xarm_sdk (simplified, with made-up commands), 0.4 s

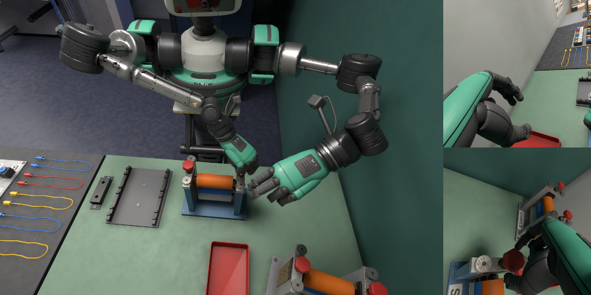R 378 147 259, 1 -1 -100, 52 86 0, 26, tips 14 19 124, 15 75 125, 7 45 63, -10 43 56, -22 42 51. L 523 181 405, -5 -41 -91, -59 75 -30, 38, tips 15 -20 125, 24 -73 125, 6 -74 125, -10 -40 66, -22 -39 60. Base. Camera 775 98 849, -62 -3 -78, -6 100 1
right.set_servo_cartesian([378.0, 147.2, 259.3, -179.8, 0.5, 148.9])
right.set_gripper_position(233)
right.move_thumb(13.8, 18.7, 123.6)
right.move_index(15.0, 74.9, 125.0)
right.move_middle(6.6, 45.0, 62.5)
right.move_ring(-9.9, 42.7, 55.6)
right.move_little(-21.9, 41.9, 50.6)
left.set_servo_cartesian([523.2, 181.3, 404.5, -161.7, -16.2, -147.2])
left.set_gripper_position(338)
left.move_thumb(15.4, -20.0, 124.5)
left.move_index(23.6, -72.8, 125.3)
left.move_middle(6.3, -73.5, 124.8)
left.move_ring(-9.8, -40.3, 65.7)
left.move_little(-21.5, -39.4, 59.6)
base.move(0.0, 0.0, 0.0)

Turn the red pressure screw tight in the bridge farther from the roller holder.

right.set_servo_cartesian([397.9, 134.9, 259.2, -179.7, 0.5, 148.9])
right.set_gripper_position(177)
right.move_thumb(15.1, 23.3, 124.4)
right.move_index(15.0, 71.2, 125.5)
right.move_middle(6.6, 43.7, 74.2)
right.move_ring(-9.9, 40.4, 66.3)
right.move_little(-21.0, 38.8, 59.9)
left.set_servo_cartesian([523.9, 180.4, 404.5, -161.8, -16.2, -147.2])
left.set_gripper_position(340)
left.move_thumb(15.5, -20.0, 124.5)
left.move_index(23.6, -73.4, 125.4)
left.move_ring(-9.8, -40.4, 65.8)
left.move_little(-21.4, -39.2, 59.6)
base.move(0.0, -0.2, 0.0)
